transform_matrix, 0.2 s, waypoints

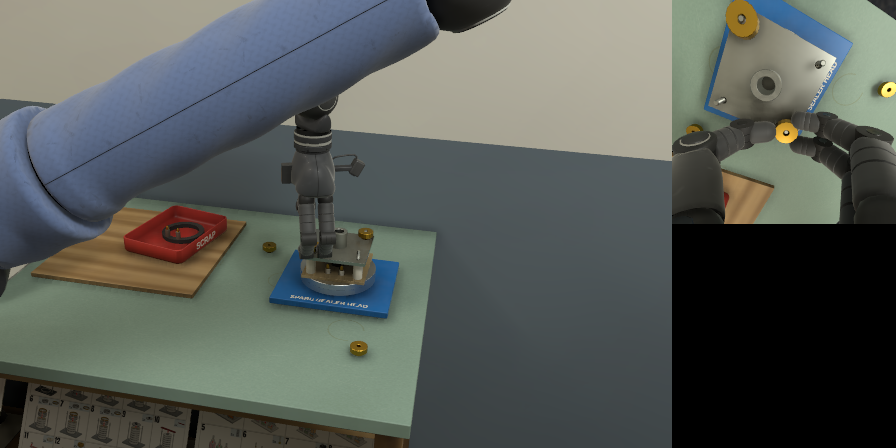R 408 -663 88, -2 0 -100, -100 -2 2, 15, tips 0 -20 159, 15 17 160, -15 18 160. Base. Camera -599 -508 620, 89 -17 -43, -17 -98 4
matrix: 0.015 -1.000 -0.021 0.408 -1.000 -0.015 -0.005 -0.663 0.005 0.021 -1.000 0.088; gripper: 0.015; thumb: 0.000 -0.020 0.159; index: 0.015 0.017 0.160; middle: -0.015 0.018 0.160
base: 0.000 0.000 0.000

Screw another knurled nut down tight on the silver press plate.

matrix: 0.119 -0.993 -0.004 0.396 -0.993 -0.119 -0.004 -0.664 0.003 0.005 -1.000 0.103; gripper: 0.036; thumb: 0.000 -0.034 0.160; index: 0.015 0.030 0.160; middle: -0.015 0.030 0.160
